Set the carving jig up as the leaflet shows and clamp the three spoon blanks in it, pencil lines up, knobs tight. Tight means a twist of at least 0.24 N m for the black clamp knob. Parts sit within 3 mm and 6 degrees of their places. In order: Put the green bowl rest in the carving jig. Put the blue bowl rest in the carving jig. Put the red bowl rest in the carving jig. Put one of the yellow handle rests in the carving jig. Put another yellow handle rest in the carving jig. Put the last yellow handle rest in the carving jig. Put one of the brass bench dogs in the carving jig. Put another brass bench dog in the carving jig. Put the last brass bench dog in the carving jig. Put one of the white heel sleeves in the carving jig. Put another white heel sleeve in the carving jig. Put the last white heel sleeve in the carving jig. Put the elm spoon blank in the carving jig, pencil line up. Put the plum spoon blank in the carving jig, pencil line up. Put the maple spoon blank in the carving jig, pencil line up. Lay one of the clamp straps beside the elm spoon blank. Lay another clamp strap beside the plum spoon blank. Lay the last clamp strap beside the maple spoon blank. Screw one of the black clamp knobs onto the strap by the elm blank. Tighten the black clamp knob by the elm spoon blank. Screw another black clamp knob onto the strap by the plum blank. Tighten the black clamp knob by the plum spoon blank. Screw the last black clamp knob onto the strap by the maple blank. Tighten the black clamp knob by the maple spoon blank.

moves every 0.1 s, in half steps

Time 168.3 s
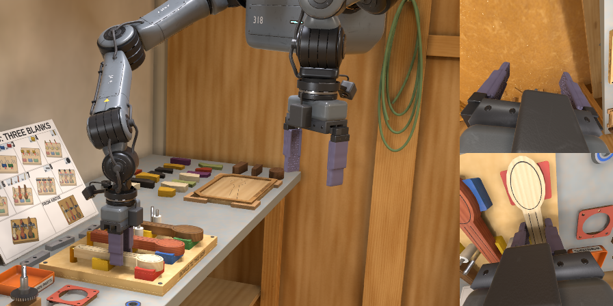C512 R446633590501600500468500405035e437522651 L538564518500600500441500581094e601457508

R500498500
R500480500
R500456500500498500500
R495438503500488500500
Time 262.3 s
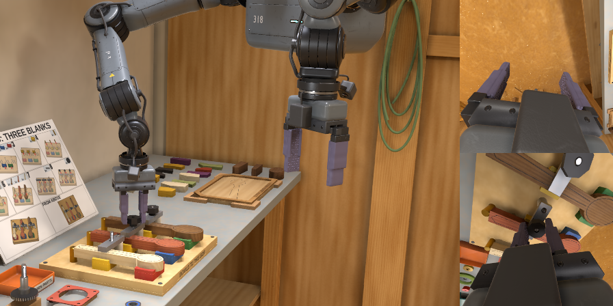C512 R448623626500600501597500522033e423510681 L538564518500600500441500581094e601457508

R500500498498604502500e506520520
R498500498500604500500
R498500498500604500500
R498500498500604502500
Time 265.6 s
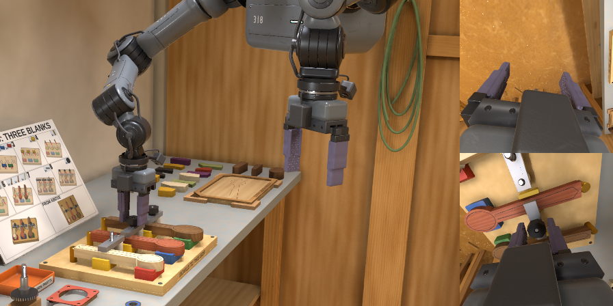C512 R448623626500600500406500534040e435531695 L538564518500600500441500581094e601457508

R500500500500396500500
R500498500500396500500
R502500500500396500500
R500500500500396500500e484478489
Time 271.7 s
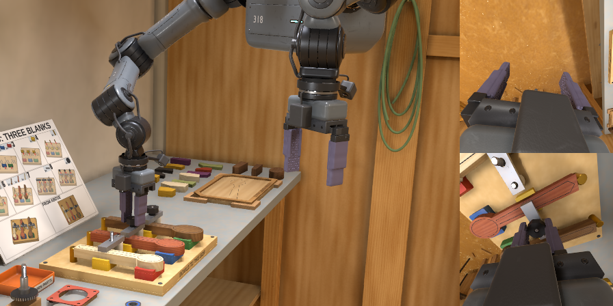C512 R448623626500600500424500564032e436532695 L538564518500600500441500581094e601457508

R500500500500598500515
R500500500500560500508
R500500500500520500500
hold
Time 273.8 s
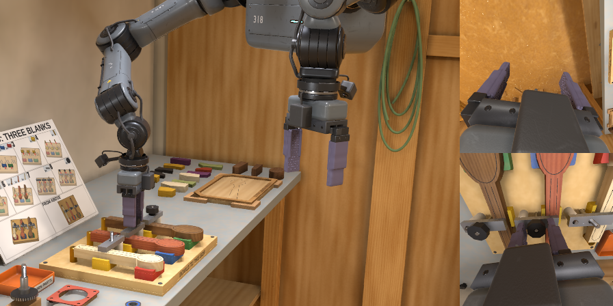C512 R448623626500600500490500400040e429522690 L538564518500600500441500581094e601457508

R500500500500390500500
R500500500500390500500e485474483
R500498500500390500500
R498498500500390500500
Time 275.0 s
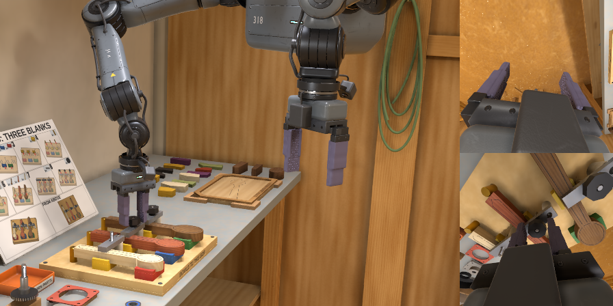C512 R448623626500600500574501567040e421507678 L538564518500600500441500581094e601457508

R500500498500398500500
R500500500500438500500
R500500502502478500500
hold
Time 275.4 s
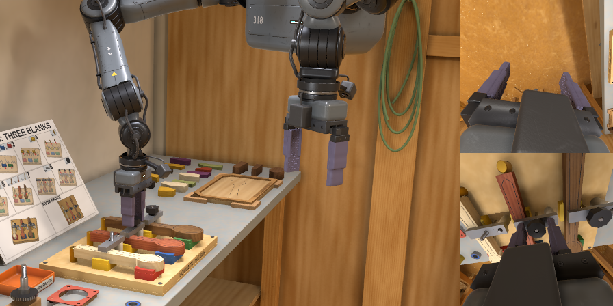C512 R448623626499600500533500594040e421503674 L538564518500600500441500581094e601457508

R500500500500502500460
R500500500
hold
hold
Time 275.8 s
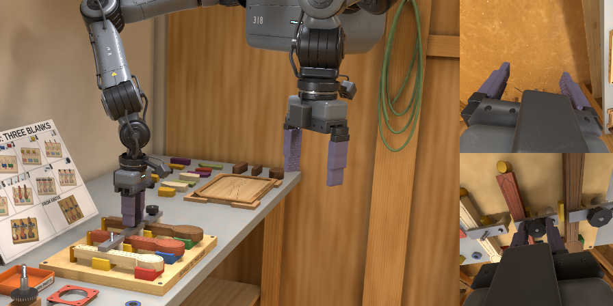C512 R448623626500600500534500594033e421503674 L538564518500600500441500581094e601457508

hold
hold
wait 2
R500500498500546500500
R500500498498592500500e504518521
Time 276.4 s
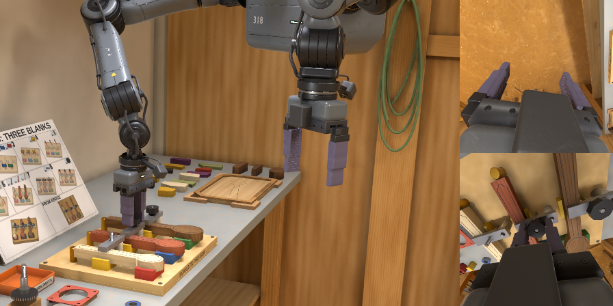C512 R448623626500600500555500583033e421504675 L538564518500600500441500581094e601457508

R500500498498608500500
R500500498500610500500
R500500498500610500500
R500500498498610500500
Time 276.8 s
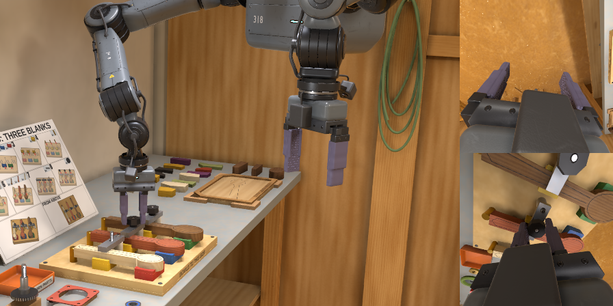C512 R448623626500600500599500515033e423510680 L538564518500600500441500581094e601457508

R500500498498610502500
R498500498500610502500
R498500498500610500500e509522516
R498500498500610502500
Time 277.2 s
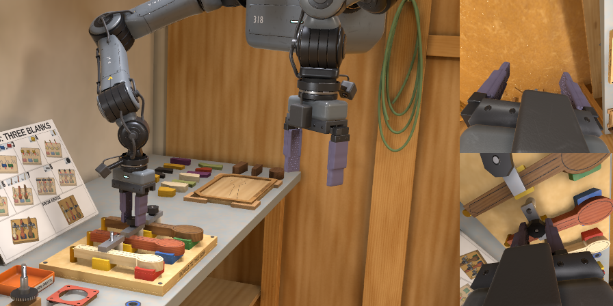C512 R448623626500600500577500437033e425515685 L538564518500600500441500581094e601457508

R498500498500610502500
R498500498500610502500
R498500498500610502500
R498500498500610502500e510518512
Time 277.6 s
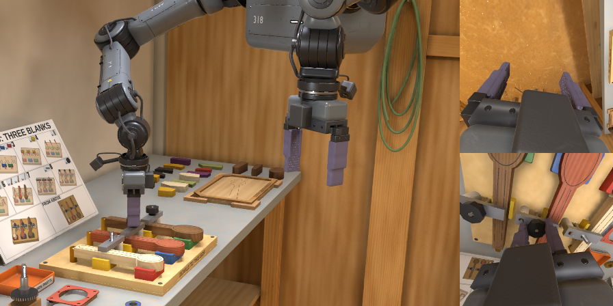C512 R448623626500600500505500400033e428521689 L538564518500600500441500581094e601457508

R498500500500610500500
R498500500500610500500
R498500500500610500500
R498500500500610500500
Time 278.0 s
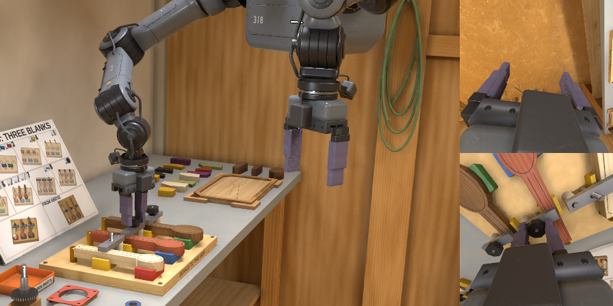C512 R448623626500600500429500429033e430525692 L538564518500600500441500581094e601457508

R498500500500610500500e513516509
R498500500500610500500
R498500500500610500500
R500500500500610500500
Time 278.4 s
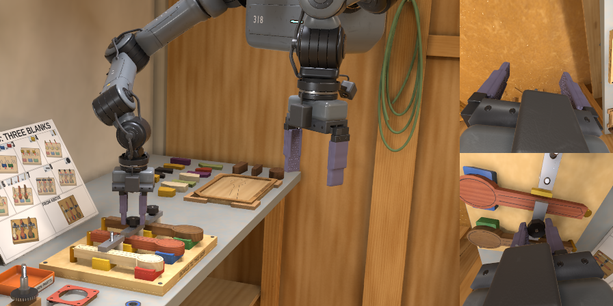C512 R448623626500600500400500505033e434529694 L538564518500600500441500581094e601457508

R500500500500610500500
R500500500500610500500
R500500500500610500500e513516507
R500500500500602500515
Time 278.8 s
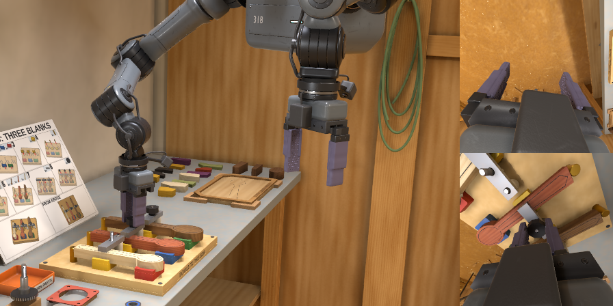C512 R448623626500600500436500577033e437534696 L538564518500600500441500581094e601457508

R500500500500564500507
hold
hold
R500500500500500500500
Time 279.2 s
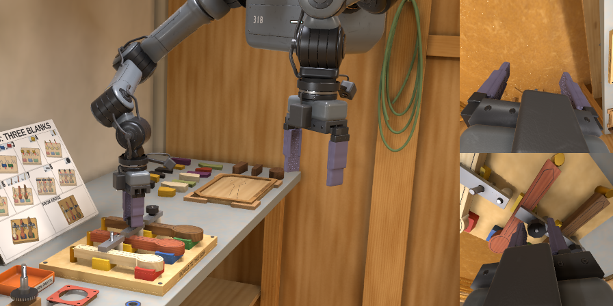C512 R448623626500600500452500588040e438535696 L538564518500600500441500581094e601457508

hold
hold
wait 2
R500500500500454500500
R500500500500408500500
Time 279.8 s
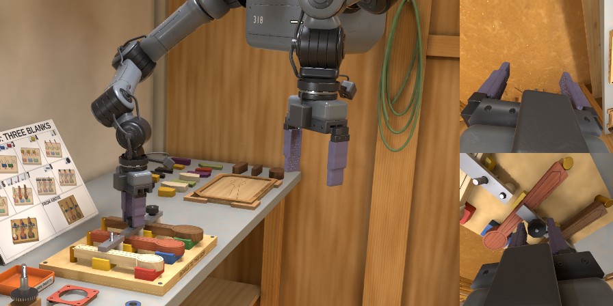C512 R448623626500600500432500574040e438534696 L538564518500600500441500581094e601457508

R500500500500390500500
R500500500500390500500e482478490
R500500500500390500500
R500500500500390500500
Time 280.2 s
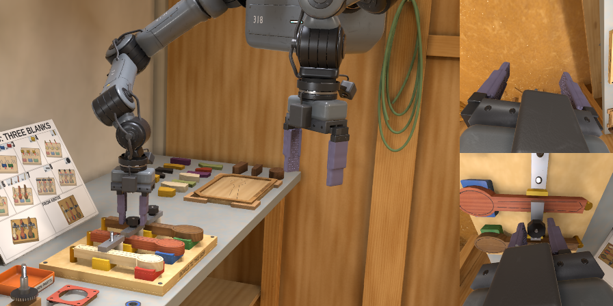C512 R448624626500600500400500499040e434530694 L538564518500600500441500581094e601457508

R502500500500390500500
R500498500500390500500e482478488
R500500500500390500500
R498500500500392500500
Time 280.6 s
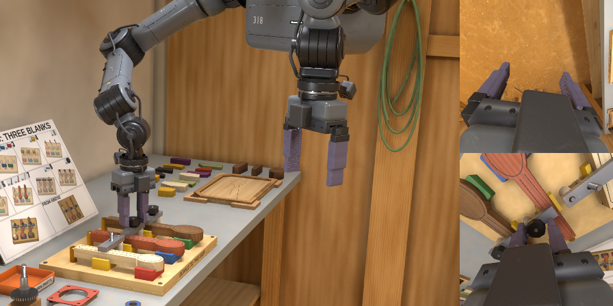C512 R448624626500600500434500425040e431526692 L538564518500600500441500581094e601458508

R500500500500390500500
R500498498500390500500e485476485
R500500500500390500500
R500500500500390500500
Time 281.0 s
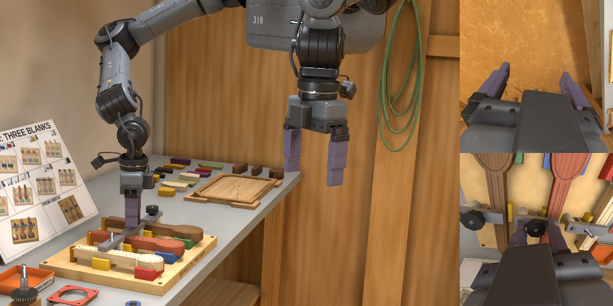C512 R448624626500600500511500401040e428521689 L538564518500600500441500581094e601457508

R502500500500392500500
R500500500500392500500
R498500500500390500500e487472481
R500500500500390500500
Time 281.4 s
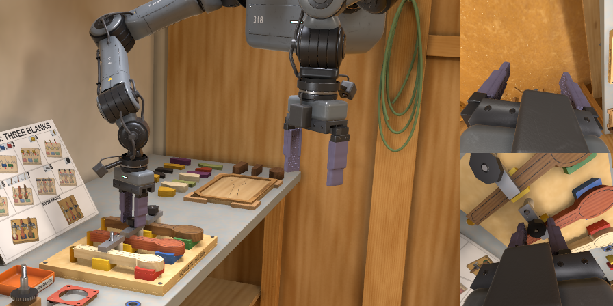C512 R448623626500600500581500442040e425516686 L538564518500600500441500581094e601457508

R500498500500390500500
R502500500500390500500
R498500500500390500500
R500500500500390500500
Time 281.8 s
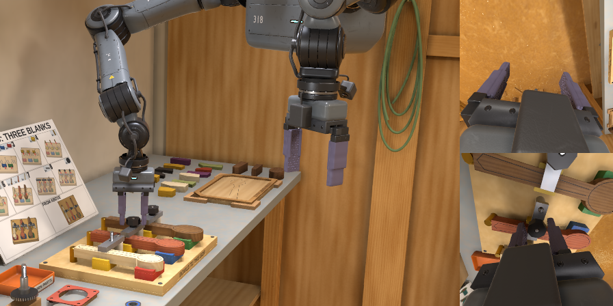C512 R448623626499600500598501521040e423511681 L538564518500600500441500581094e601457508

R500500500500392500500e491472474
R500500500500392500500
R500498500500390500500
R500498500502396500500
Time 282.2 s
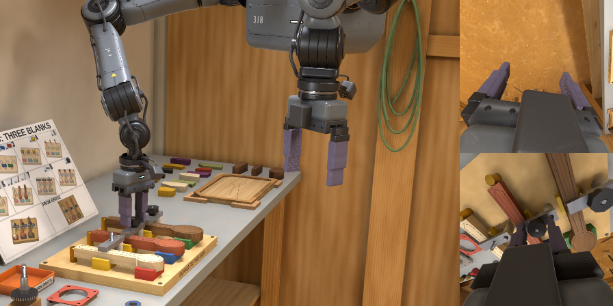C512 R448623626499600500550501586040e421505676 L538564518500600500441500581094e601457508

R500500500502436500500
hold
hold
R500500500500500500460
R500500500
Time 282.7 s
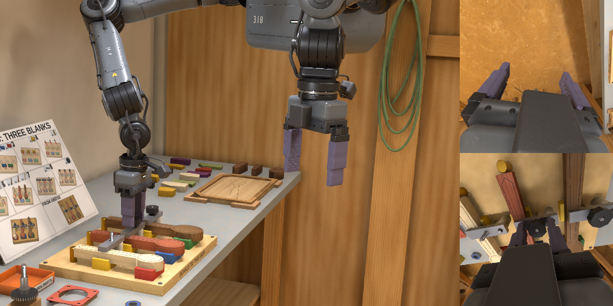C512 R448623626499600500533500594040e421503673 L538564518500600500441500581094e601457508

hold
hold
hold
hold
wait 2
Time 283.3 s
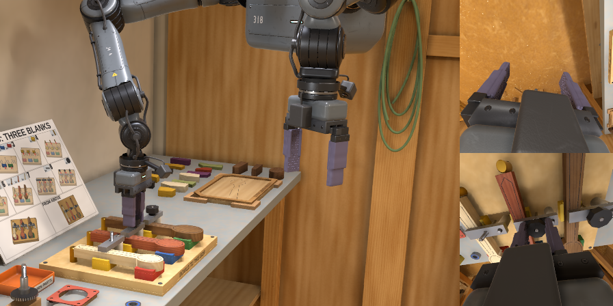C512 R448623626499600500533500594033e421503673 L538564518500600500441500581094e601457508

R498500500498544500500
R498500500498590500500
R498500500498604500500
R498500500500604500500
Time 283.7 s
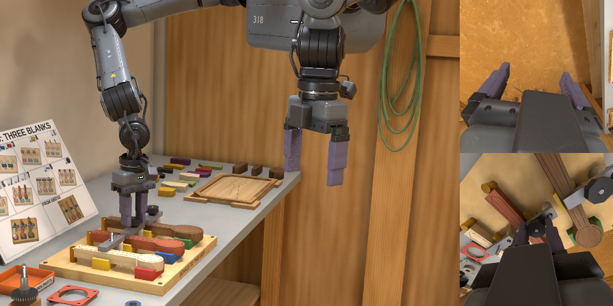C512 R448624626500600500576500564033e422507678 L538564518500600500441500581094e601457508

R498500500500604500500e506520520
R500500500500604500500
R500500500500604500500
R500500500500606500500
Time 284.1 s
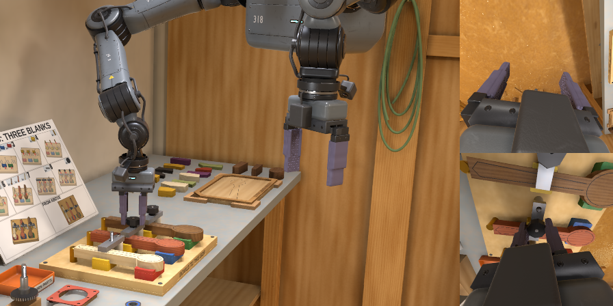C512 R448624626500600500600500491033e424512682 L538564518500600500441500581094e601457508

R500500500500604502500
R500500500500604502500
R500500500500606500500
R500500500500606500500e508518514
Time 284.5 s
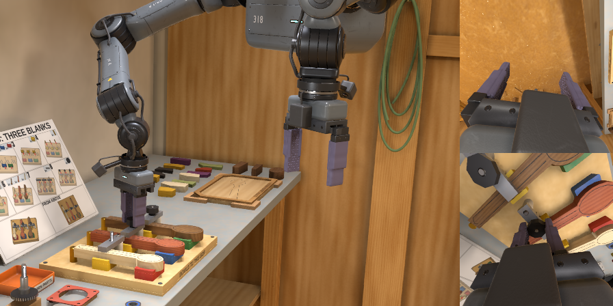C512 R448624626500600500563500422033e426518687 L538564518500600500441500581094e601457508

R500500500500604500500
R500500500500604500500
R500500500500604500500
R500500500500604500500
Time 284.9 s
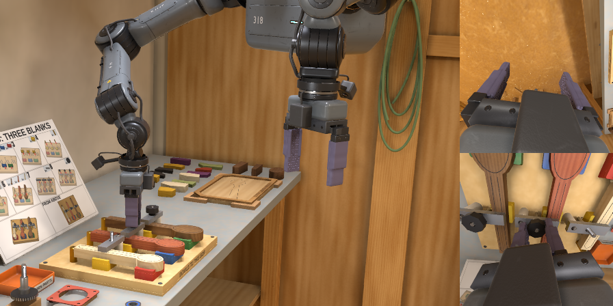C512 R448624626500600500488500401033e428522690 L538564518500600500441500581094e601457508

R500500500500604500500
R500500498500606500500e511516508
R500500498500606500500
R500500498500604500500
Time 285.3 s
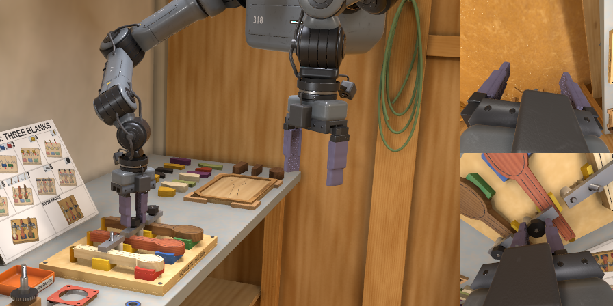C512 R448624626500600500421500439033e431526692 L538564518500600500441500581094e601457508

R500500500500604500500
R500500500500606500500
R500500498500606500500
R500500498500600500500
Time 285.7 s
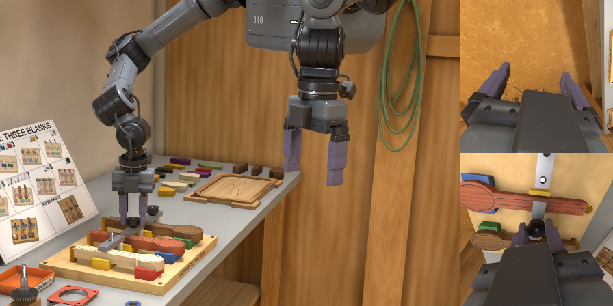C512 R448624626500600500401500513034e435531695 L538564518500600500441500581094e601457508

R500500500500564500500
hold
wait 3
R500500500500502500514
R500500500500502500508
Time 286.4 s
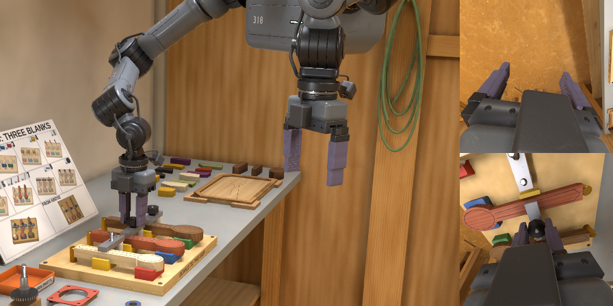C512 R448624626500600500408500539032e436532695 L538564518500600500441500581094e601457508

hold
hold
hold
hold
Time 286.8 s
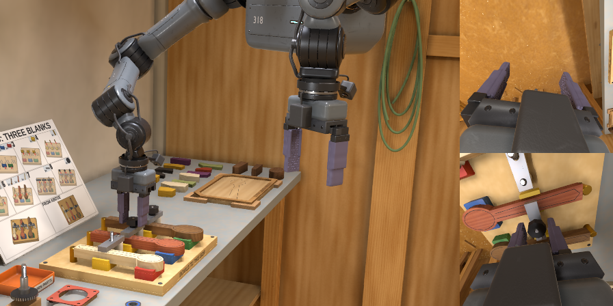C512 R448624626500600500408500540040e436532695 L538564518500600500441500581094e601457508

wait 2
R500498500
R500482500e490486498
R497462506500502500500e480470500
R487454526500506502500e471454523
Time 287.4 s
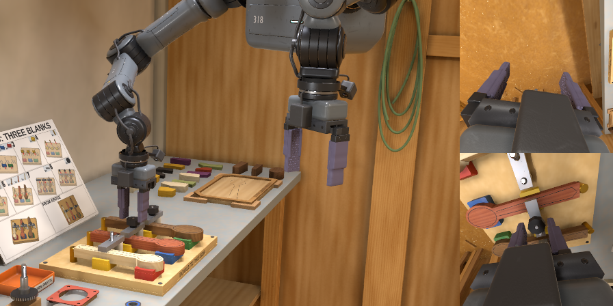C512 R447619626500600500408500540040e434529695 L538564518500600500441500581094e601457508

R477460553498510502507e472444550
R467474577498514500500e485446577
R460488590498516500500e500454592
R459496594498516500500
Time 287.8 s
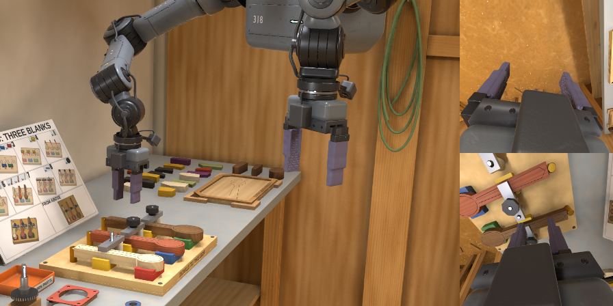C512 R441613641499600498413500549047e430518711 L538564518500600500441500581094e601457508

R459498596498516502500
R457500596496516501500
R457504596498516502500
R457504596498516502500
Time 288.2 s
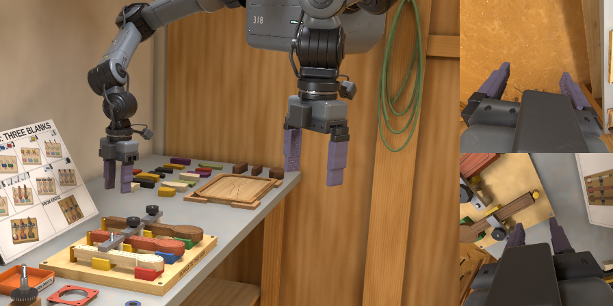C512 R432613663497600497420500559047e435508730 L538564518500600500441500581094e601458508

R457504594497516504500
R457506596497516504500
R457506596498516502500
R457506596498516502500
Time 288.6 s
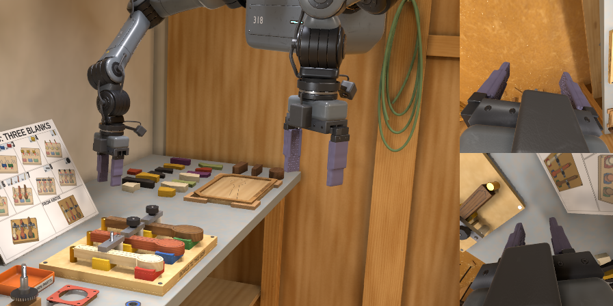C512 R422615684495600495428500569047e442497742 L538564518500600500441500581094e601458508

R457508596497516504500
R457510596497516504500
R457510596498516502500
R457510596498518502500
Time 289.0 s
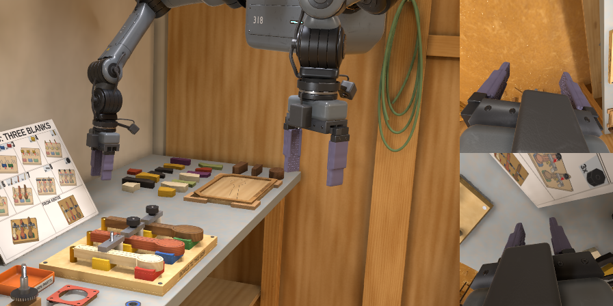C512 R413617705493600494437500577047e446490748 L538564518500600500441500581094e601458508

R459510596497518504500
R459512596497516504500
R459514594498516502500
R457514596500516502500
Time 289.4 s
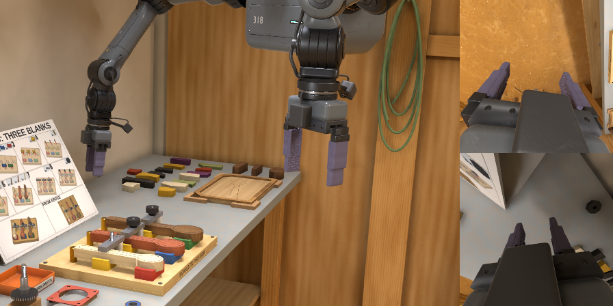C512 R403619726490599493447501585047e448488750 L538564518500600500441500581094e601457508

R457516596499516504500
R457520594499516504500
R460522592499516504500
R464524581499516504500
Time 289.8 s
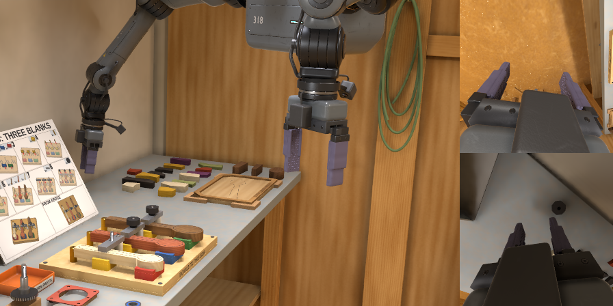C512 R394624747487599494458500591047e447492749 L538564518500600500441500581094e601457508

R471528568500512502500
R482530539500508502500e490538480
R491528515
R496516501
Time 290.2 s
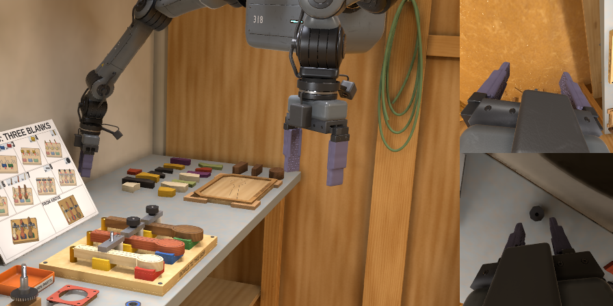C512 R390630756486599494464501593047e445501745 L538564518500600500441500581094e601457508

hold
hold
hold
R500514500
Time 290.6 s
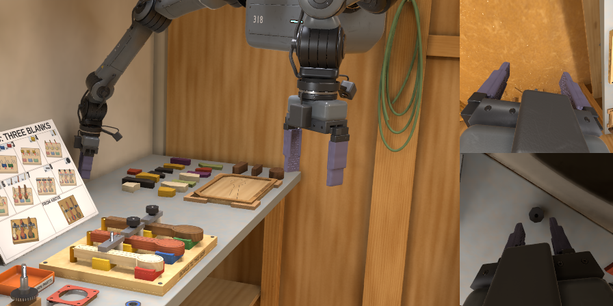C512 R390630756486599494464500593047e445501744 L538564518500600500441500581094e601457508

R500530502
R502542498
R502544500
R500534500
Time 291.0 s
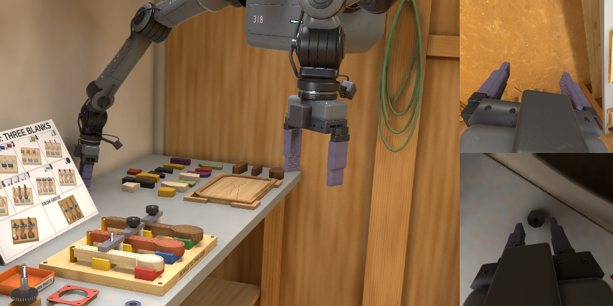C512 R390638757486599494464500593047e445510740 L538564518500600500441500581094e601457508

R500524500
hold
R500504500
hold
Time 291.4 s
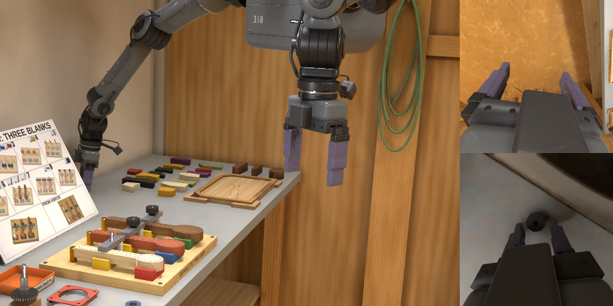C512 R390642757486599494464500593047e445514738 L538564518500600500441500581094e601457508

R500500500500500500460
R500500500500500500460
R500500500500500500460
hold
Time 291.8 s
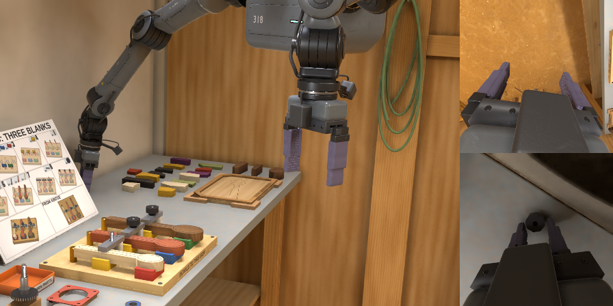C512 R390642757486599494464500593033e445514738 L538564518500600500441500581094e601457508

R500500498500500500461
hold
hold
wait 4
R503482496500496500500
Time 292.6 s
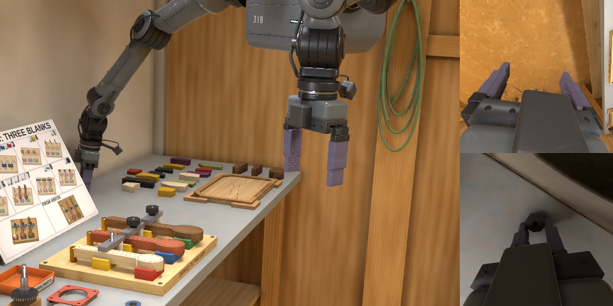C512 R390641756486599494463500593033e445514738 L538564518500600500441500581094e601457508

R506466489500492500500
R516464472500482500500
R530472451500470500500
R539476436500464500500
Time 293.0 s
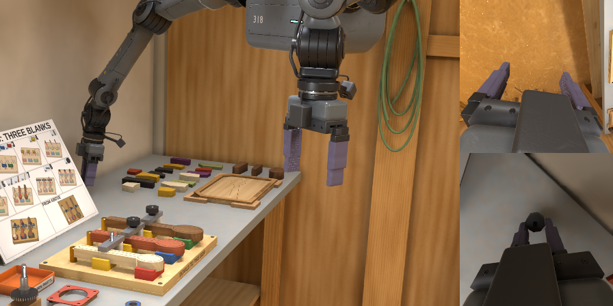C512 R393635750486599493451499587033e445503744 L538564518500600500441500581094e601457508

R537476434500462498500
R538480432500462498500
R538482430498462500500
R538482430498460500500
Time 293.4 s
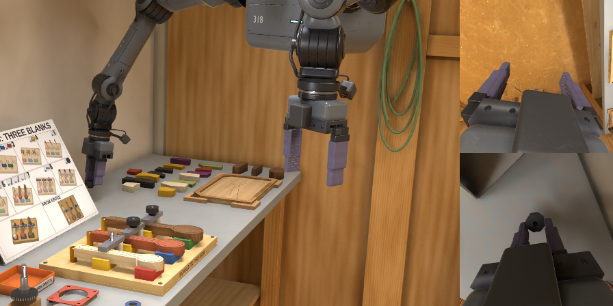C512 R403629733489599489426499567033e446495747 L538564518500600500441500581094e601457508

R536482430500460500500
R535482427500462500500
R535482427500462500500
R534484429500462500500
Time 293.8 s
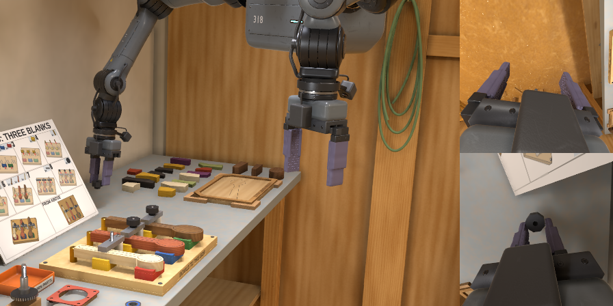C512 R411625717493599487409499542033e447491749 L538564518500600500441500581094e601457508

R534484429500462498500
R531484427500462498500
R529484426500462500500
R531486427500462500500
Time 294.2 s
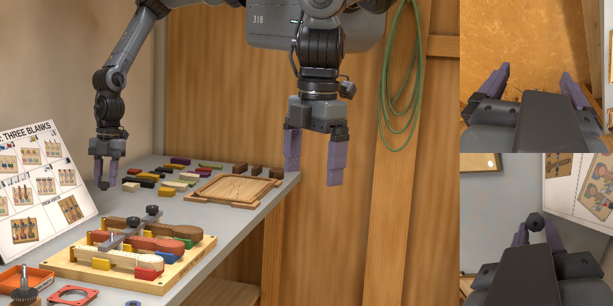C512 R418622701497599486401499514033e446492748 L538564518500600500441500581094e601457508

R531486427500462500500
R529486424498462500500
R529486426500462498500e482518478
R527484426500462500500e479518473
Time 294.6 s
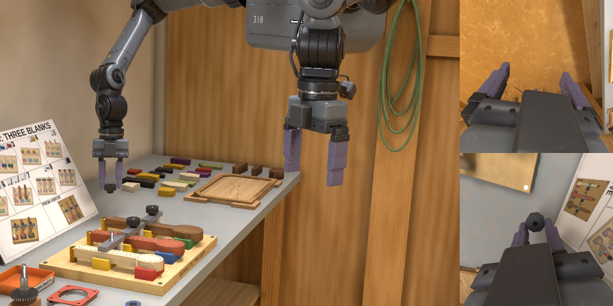C512 R424619685502599485401499484033e443495744 L538564518500600500441500581094e601457508

R525484425500462500500
R527486426500462498500
R523486423500462500500
R523486425500462500500
